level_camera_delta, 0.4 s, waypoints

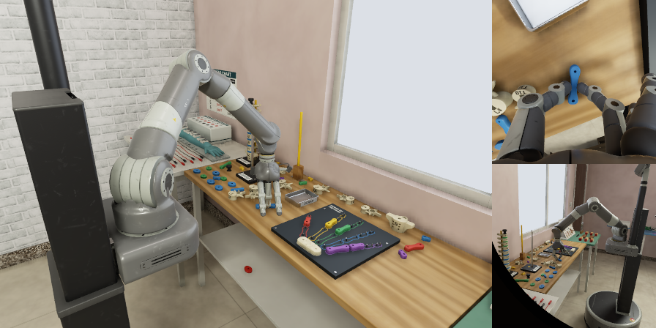R 85 618 1131, 1 100 -9, 8 -9 -99, 9, tips 0 -17 176, 30 119 161, 0 15 178, -30 120 161. Base. Camera 644, 0 37 93, 100 0 0

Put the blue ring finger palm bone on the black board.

R500493499500500500491t500504500i500495504m500495498r500494504
